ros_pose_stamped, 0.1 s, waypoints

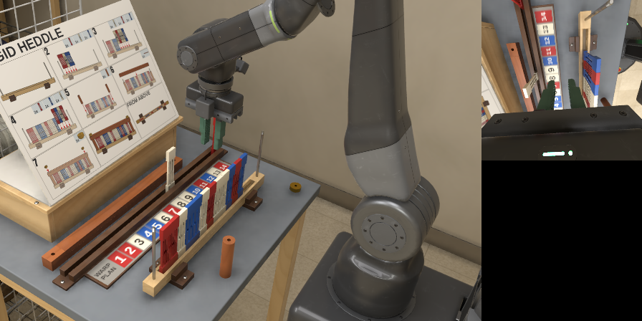R 473 -83 168, 0 0 -100, -100 1 0, 22. Base. Camera -11 744 801, 36 -73 -58, -86 -50 9
pose: {position: {x: 0.4732, y: -0.0834, z: 0.1680}, orientation: {x: 0.705, y: -0.709, z: 0.000, w: 0.003}}
gripper: {position: 0.0219}
base: {forward: 0.0000, left: 0.0000, turn_left: 0.000}

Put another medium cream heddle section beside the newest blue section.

pose: {position: {x: 0.5009, y: -0.0731, z: 0.1654}, orientation: {x: 0.703, y: -0.711, z: -0.003, w: -0.001}}
base: {forward: -0.0001, left: -0.0002, turn_left: 0.000}
